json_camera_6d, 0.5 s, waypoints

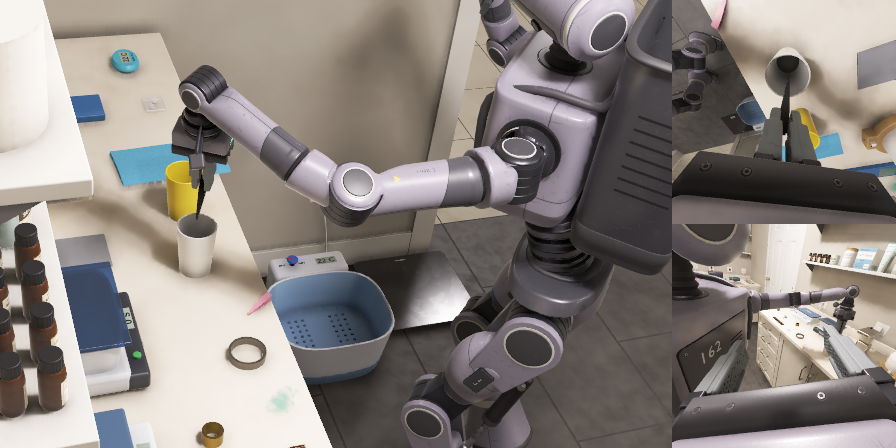R 243 -445 2154, -26 64 -72, -87 -48 -11, 94. L -231 -76 1940, -9 67 74, -97 -22 8, 11. Camera 1374, 12 -77 -63
{"right": {"position": [0.243, -0.445, 2.154], "rotation": [0.413, -0.601, -0.684, -0.871, -0.479, -0.106], "gripper": 0.094}, "left": {"position": [-0.231, -0.076, 1.940], "rotation": [-0.211, 0.714, -0.667, -0.973, -0.217, 0.076], "gripper": 0.011}}

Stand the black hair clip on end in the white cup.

{"right": {"position": [0.243, -0.445, 2.154], "rotation": [0.413, -0.601, -0.684, -0.872, -0.479, -0.106], "gripper": 0.094}, "left": {"position": [-0.240, -0.029, 1.963], "rotation": [-0.234, 0.833, -0.502, -0.971, -0.228, 0.075], "gripper": 0.008}}
